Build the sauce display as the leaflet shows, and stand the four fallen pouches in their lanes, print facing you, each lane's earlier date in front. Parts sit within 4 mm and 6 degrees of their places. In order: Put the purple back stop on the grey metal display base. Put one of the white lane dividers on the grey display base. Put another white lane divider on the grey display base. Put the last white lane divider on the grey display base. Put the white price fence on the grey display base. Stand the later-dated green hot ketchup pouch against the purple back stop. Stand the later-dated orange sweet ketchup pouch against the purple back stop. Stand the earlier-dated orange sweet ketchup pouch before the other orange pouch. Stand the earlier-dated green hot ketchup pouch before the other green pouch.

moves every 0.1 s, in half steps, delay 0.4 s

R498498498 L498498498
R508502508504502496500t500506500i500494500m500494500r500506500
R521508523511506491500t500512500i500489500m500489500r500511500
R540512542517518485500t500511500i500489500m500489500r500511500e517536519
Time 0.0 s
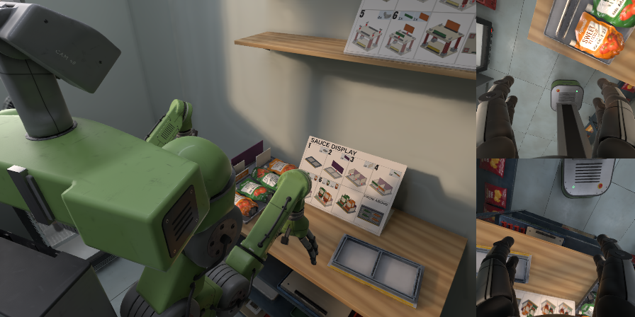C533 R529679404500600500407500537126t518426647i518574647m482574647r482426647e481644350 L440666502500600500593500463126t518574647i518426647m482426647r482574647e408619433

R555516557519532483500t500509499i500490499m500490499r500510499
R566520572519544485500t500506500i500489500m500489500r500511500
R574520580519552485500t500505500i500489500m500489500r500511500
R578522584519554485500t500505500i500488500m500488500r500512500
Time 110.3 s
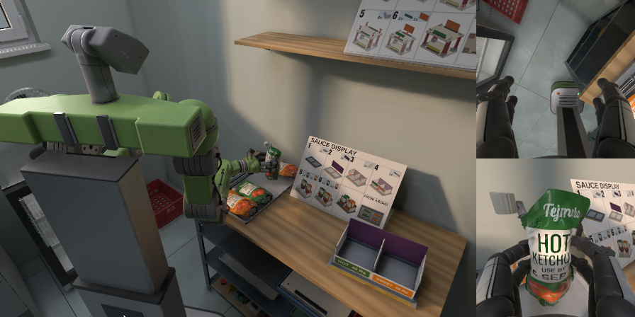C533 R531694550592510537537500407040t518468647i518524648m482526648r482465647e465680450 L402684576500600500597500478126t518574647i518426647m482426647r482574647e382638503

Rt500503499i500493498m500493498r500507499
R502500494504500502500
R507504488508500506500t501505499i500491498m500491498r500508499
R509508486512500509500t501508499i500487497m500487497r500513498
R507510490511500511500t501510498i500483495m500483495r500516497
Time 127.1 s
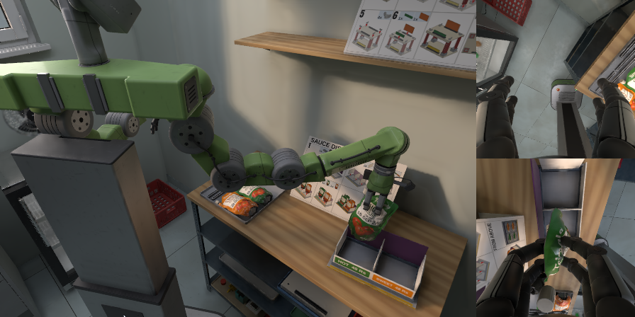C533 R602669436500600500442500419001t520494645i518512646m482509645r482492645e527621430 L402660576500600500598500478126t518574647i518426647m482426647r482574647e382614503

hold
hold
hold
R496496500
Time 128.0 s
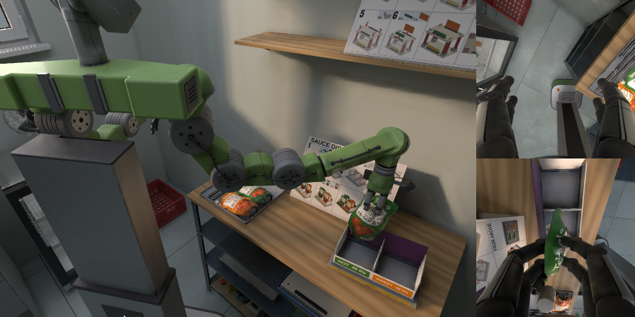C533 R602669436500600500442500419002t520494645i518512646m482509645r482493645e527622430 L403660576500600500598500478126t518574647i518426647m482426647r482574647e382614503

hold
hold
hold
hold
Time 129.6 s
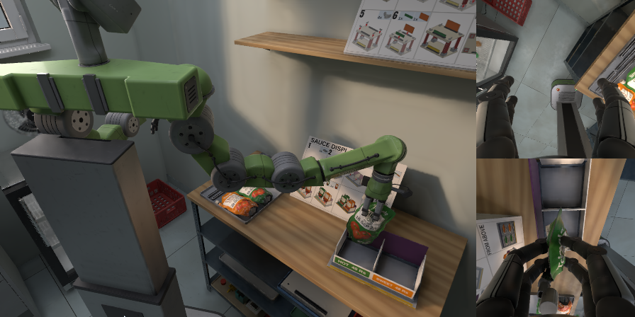C533 R603677437499600500442500419002t520494645i518512646m482510646r482492645e526625431 L403660576500600500597500478126t518574647i518426647m482426647r482574647e382614503

R496526498
R494522496
R494518496
Rm500479489
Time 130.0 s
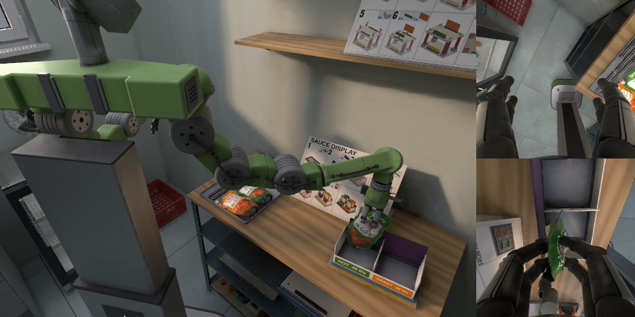C533 R605688440499600500442499419002t519493646i518511646m482510646r482492645e528628432 L403660576500600500597500478126t518574647i518426647m482426647r482574647e382614503

hold
R496498500
hold
hold
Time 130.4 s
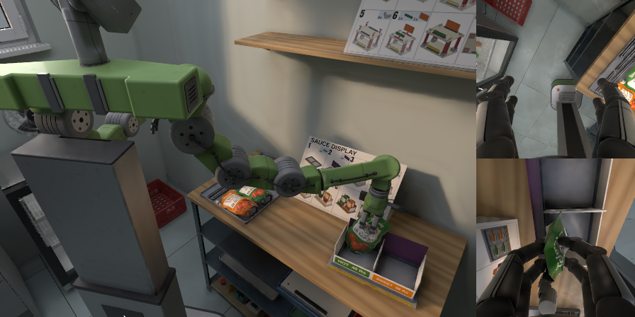C533 R604694439500600500442500419002t519493646i518511645m482510646r482492645e527630432 L403660576500600500597500478126t518574647i518426647m482426647r482574647e382614503

hold
hold
hold
hold
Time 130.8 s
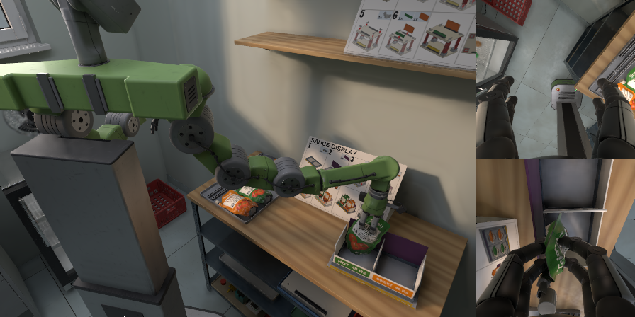C533 R604695439500600500442500419002t519493646i518511645m482510646r482492645e527630432 L403660576500600500598500478126t518574647i518426647m482426647r482574647e382614503

hold
hold
hold
hold
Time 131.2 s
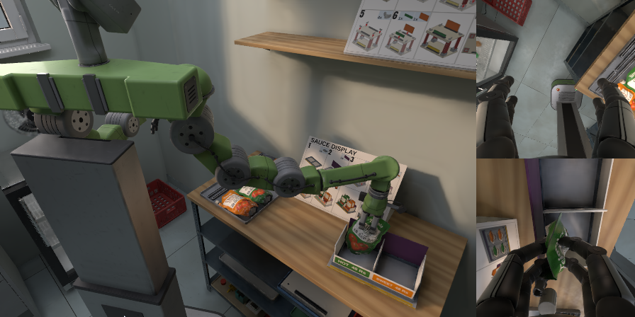C533 R604695439500600500442500419002t519493646i518511645m482510646r482492645e527630432 L403660576500600500597500478126t518574647i518426647m482426647r482574647e382614503

hold
hold
Rr500519490
hold
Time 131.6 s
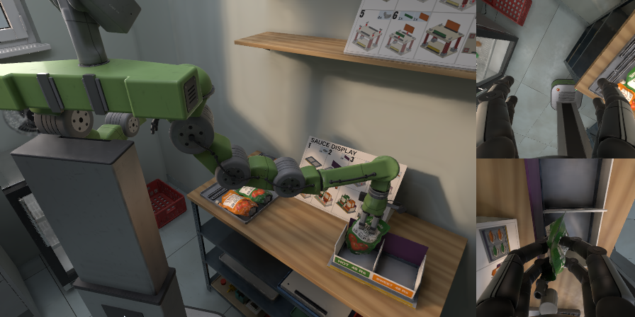C533 R604695439500600500442500419002t519493646i518511646m482510646r482492645e527630432 L403660576500600500597500478126t518574647i518426647m482426647r482574647e382614503

hold
hold
hold
hold
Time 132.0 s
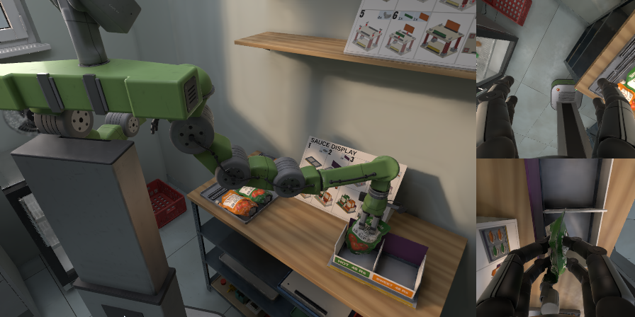C533 R604695439500600500442500419002t519494645i518512646m482510646r482492645e527630432 L403660576500600500597500478126t518574647i518426647m482426647r482574647e382614503

hold
hold
hold
hold
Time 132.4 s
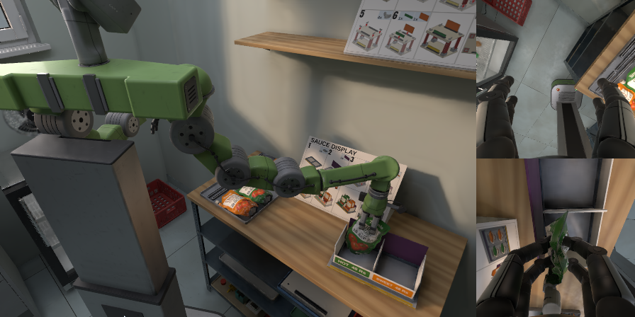C533 R604695439500600500442500419002t519494645i518512646m482510646r482492645e527630432 L403660576500600500597500478126t518574647i518426647m482426647r482574647e382614503

hold
hold
Ri500477489
hold
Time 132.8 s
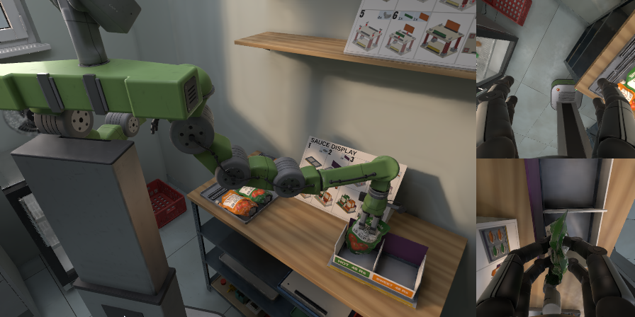C533 R604695439500600500442500419002t519494645i518512646m482510646r482492645e527631432 L403660576500600500597500478126t518574647i518426647m482426647r482574647e382614503

hold
hold
hold
hold
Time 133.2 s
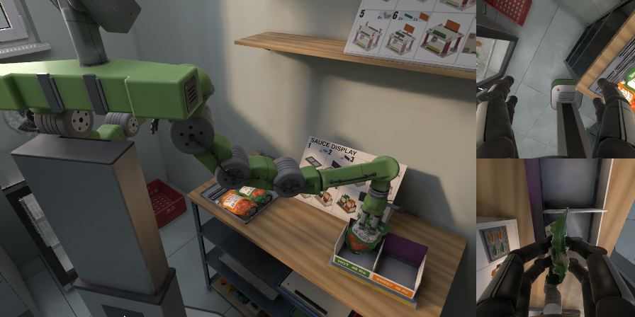C533 R604695439500600500442500419002t519495645i518513646m482510646r482492645e527631432 L403660576500600500597500478126t518574647i518426647m482426647r482574647e382614503

hold
hold
hold
hold
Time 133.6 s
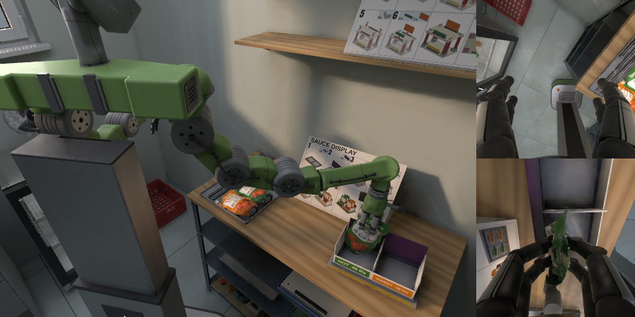C533 R604695439500600500442500419002t519495645i518513646m482510646r482492645e527631432 L403660576500600500597500478126t518574647i518426647m482426647r482574647e382614503

hold
hold
hold
hold
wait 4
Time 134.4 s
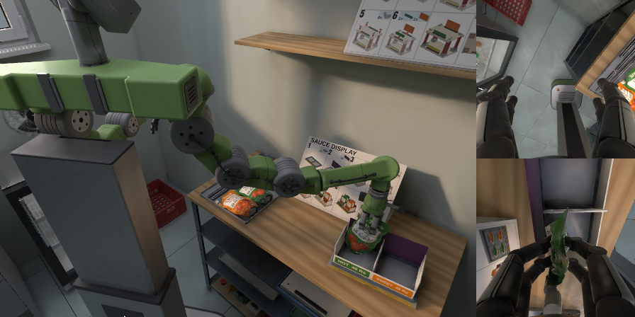C533 R604695439500600500442500419002t519494645i518512646m482510646r482492645e527631432 L403660576500600500597500478126t518574647i518426647m482426647r482574647e382614503

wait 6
R498498498m500480489r500519490
R498502498t499502498i500489495m500491495r500507496
Rt499476503i500516501m500518502r500481502
Rt499458502i500537501m500539501r500461501
Rt500463500i500538499m500539499r500462499
Rt500473498i500532498m500531498r500470498
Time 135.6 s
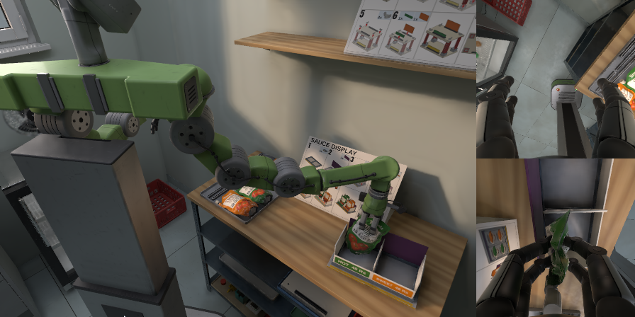C533 R604695439500600500442500419002t519494645i518512646m482510646r482492645e527630432 L403660576500600500597500478126t518574647i518426647m482426647r482574647e382614503

Rt500490498i500513498m500513498r500487498
Ri500502500m500503500r500497500
Rt500501500m500498500
R496494498
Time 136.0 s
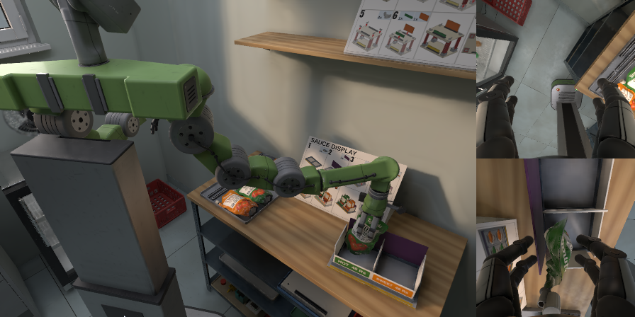C533 R604695439500600500442500419077t518454648i518546647m482546647r482454647e527630432 L402660576500600500598500478126t518574647i518426647m482426647r482574647e382614503

R496472498r500501500
R496442500i500499500
R496412500500498498500
R492398504500494500500
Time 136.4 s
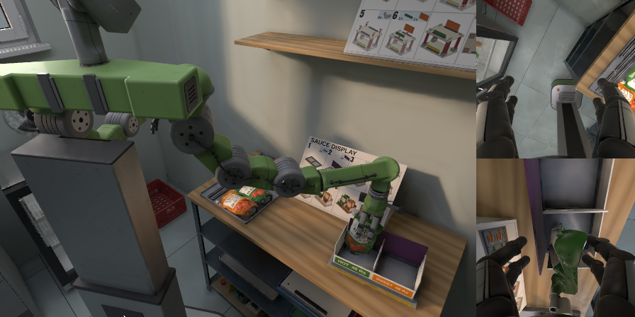C533 R604695439500600500442500419089t518448646i518553647m482553646r482447647e527630432 L403660576500600500597500478126t518574647i518426647m482426647r482574647e382614503

R467414526500482500500
R439446555498470498500
R418482574498458496500
R410504583498448496500
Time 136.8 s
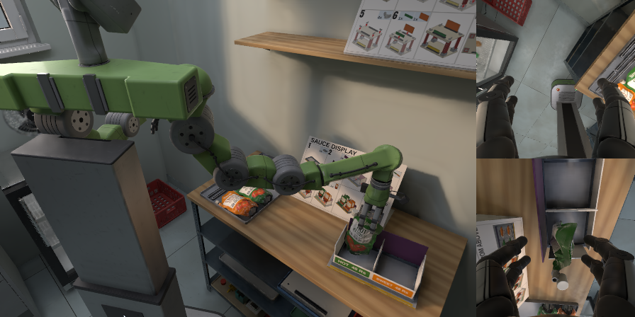C533 R604682439501600500443501418088t518448647i518552647m482552646r482448647e527628432 L403660576500600500597500478126t518574647i518426647m482426647r482574647e382614503

R408518583498444498500
R410520583498442500500
R410522581498442502500
R410524581498442502500
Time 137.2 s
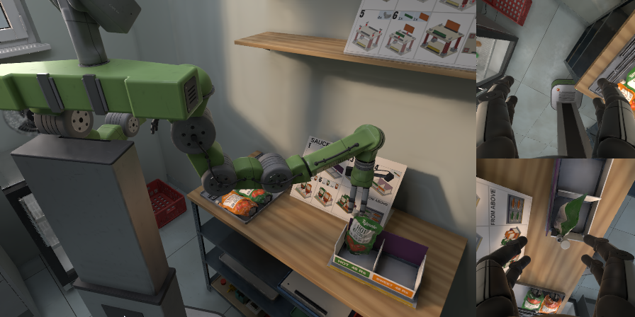C533 R592673451504600500464502407088t518448647i518552647m482552646r482448647e518629436 L403660576500600500598500478126t518574647i518426647m482426647r482574647e382614503

R410524583498442502500
R410522583498440504500
R412520584498442504500
R412522582498442504500
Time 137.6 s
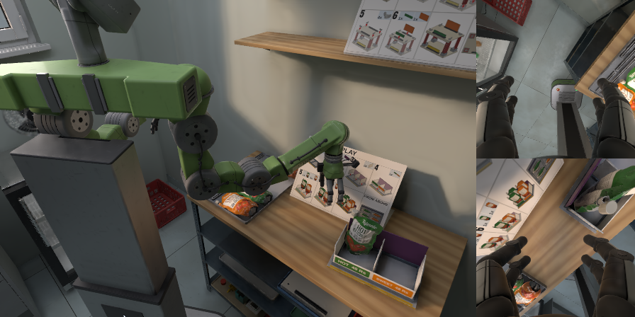C533 R573677469506600500505500400088t518448647i518552647m482552646r482448647e502635441 L403660576500600500598500478126t518574647i518426647m482426647r482574647e382614503

R410522581496442504500
R412522582496444506500
R414520582496444506500
R414520582496444506500
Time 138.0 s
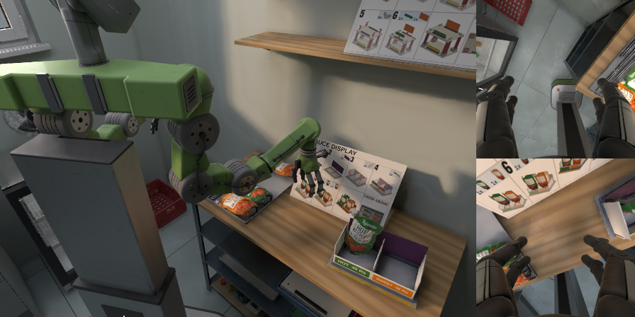C533 R555682487505600500546498411088t518448647i518552647m482552646r482448647e491638444 L402660576500600500597500478126t518574647i518426647m482426647r482574647e382614503

R414520582496444506500
R414520582496444506500
R412522580498442504500
R412520580500442504500
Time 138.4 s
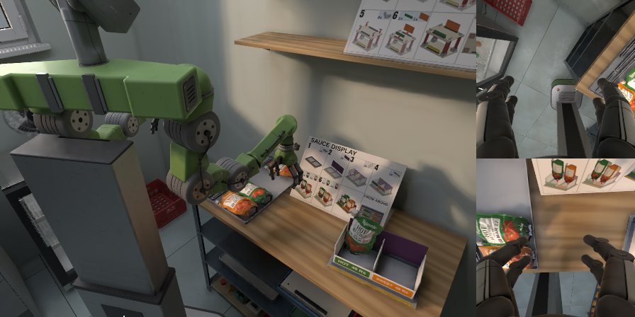C533 R536687504502600497578496437088t518448647i518552647m482552646r482448647e485638449 L402660576500600500597500478126t518574647i518426647m482426647r482574647e382614503

R412520582500444504500
R412520582500444502500
R412524584500444502500
R412526582502448502500
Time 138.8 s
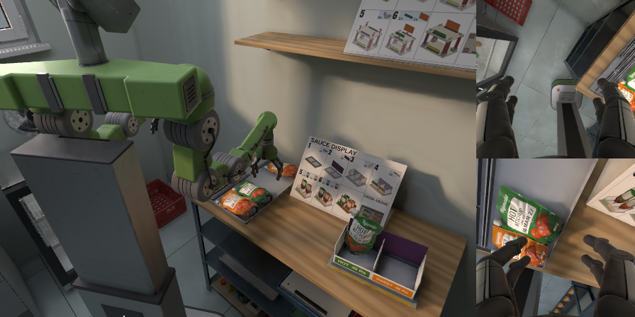C533 R518692521501600494597497475088t518448647i518552647m482552646r482448647e481638457 L402660576500600500597500478126t518574647i518426647m482426647r482574647e382614503

R418532578502460502500
R428538566502472502500
R450540545504486502500
R473538523504494502500
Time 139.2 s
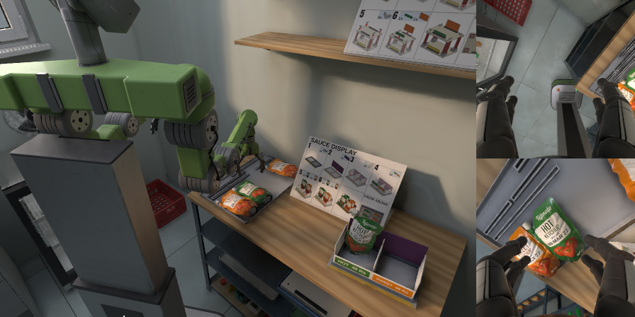C533 R500697539502600492599499515088t518448647i518552647m482552646r482448647e477636468 L402660576500600500597500478126t518574647i518426647m482426647r482574647e382614503

R492524508
hold
hold
hold
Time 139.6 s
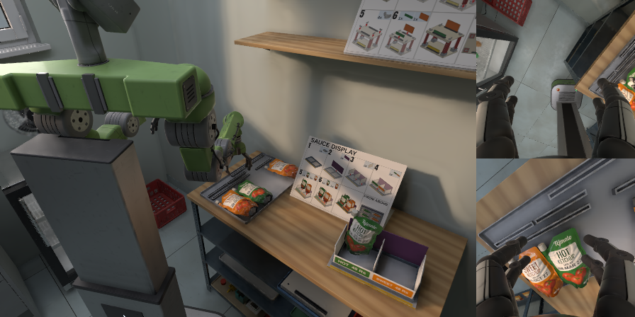C533 R486705551503600492594500533088t518448647i518552647m482552646r482448647e472635479 L402661577500600500597500478126t518574647i518426647m482426647r482574647e382614503

hold
hold
R500500496
R502500496
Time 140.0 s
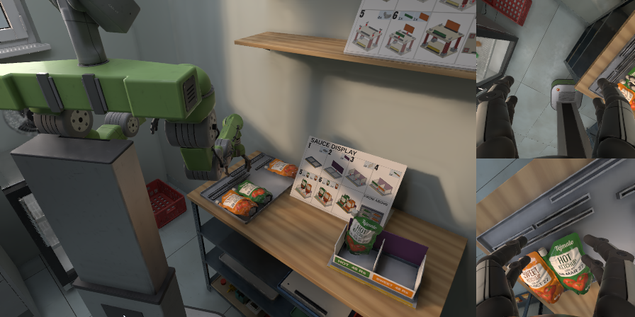C533 R486707552502600493594500533088t518448647i518552647m482552646r482448647e472635480 L402660576500600500597500478126t518574647i518426647m482426647r482574647e382614503

hold
hold
hold
B499498502
B494493507
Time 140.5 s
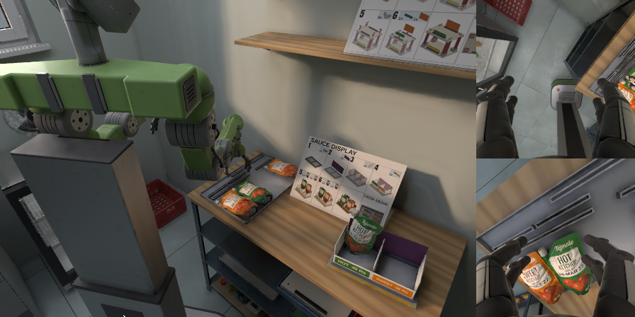C533 R486707552502600494594500533088t518448647i518552647m482552646r482448647e472636480 L402660576500600500598500478126t518574647i518426647m482426647r482574647e382614503

B487486515
B481477523
B475469530
R507496490 B469462536
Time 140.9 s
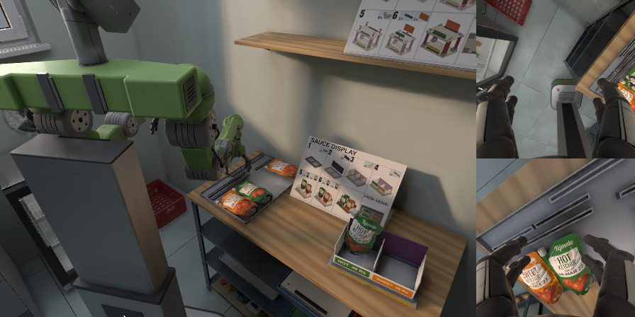C533 R486707552502600493594500533088t518448647i518552647m482552646r482448647e472635480 L402661576500600500598500478126t518574647i518426647m482426647r482574647e382614503

B465457541
B462452546
B460449550
B458446553
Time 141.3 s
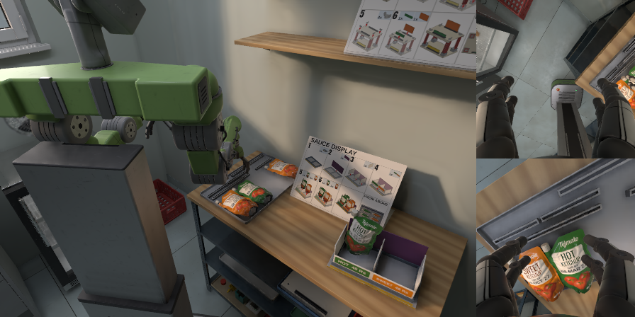C533 R484707546503600494592500540088t518448647i518552647m482552646r482448647e475636474 L398661565500600500599500485126t518574647i518426647m482426647r482574647e384614492

B457445553
B456445553
B457446552
B460449550
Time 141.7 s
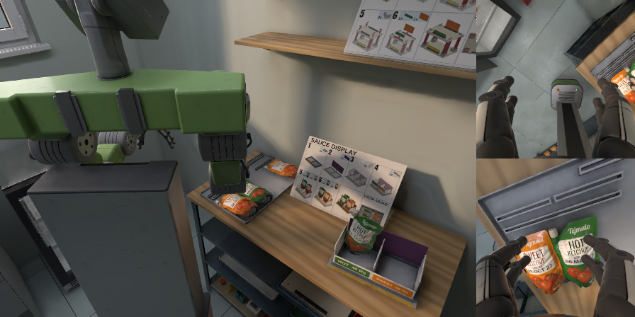C533 R483707535503600494585500552088t518448647i518552647m482552646r482448647e483636463 L396660541500600500600500499126t518574647i518426647m482426647r482574647e391614469

B463453545
B467458540
B471464535
B476471529
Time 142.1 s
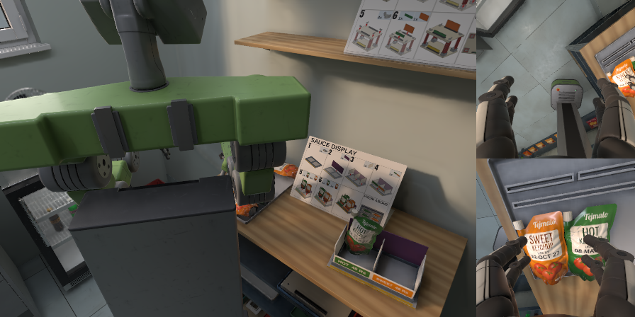C533 R483707522504600495576500565088t518448647i518552647m482552646r482448647e495635452 L396660515500600500599500515126t518574647i518426647m482426647r482574647e402614442

L496500498 B482479521
B489487513
hold
hold
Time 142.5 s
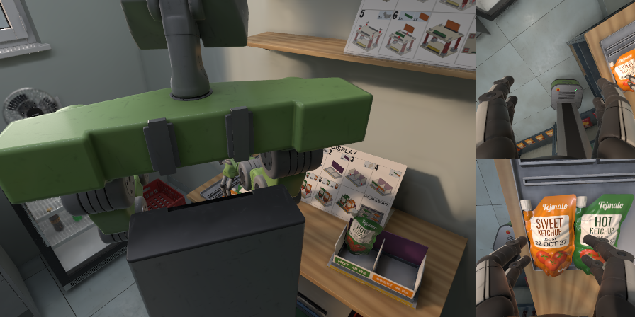C533 R485708514505600495568500573088t518448647i518552647m482552646r482448647e505635444 L399660496500600500597500526126t518574647i518426647m482426647r482574647e414614424

hold
R496516496 B500500501
R499530490
R503546488
